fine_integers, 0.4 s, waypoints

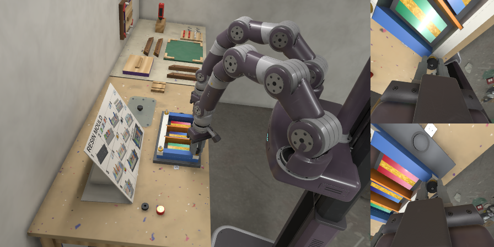R 467 -296 82, 0 0 -100, -38 -93 0, 25. L 396 -40 82, 0 1 -100, -66 -75 -1, 25. Base. Camera 253 839 922, 18 -76 -62, -94 -31 11
46710,-29584,8164,30816,-6059,29,2537,39598,-4004,8174,-29338,11063,-33,2541,0,0,0

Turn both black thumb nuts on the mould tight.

46629,-29561,8162,24769,-19310,3,2237,39547,-3958,8088,-21140,23107,63,2233,9,-13,0
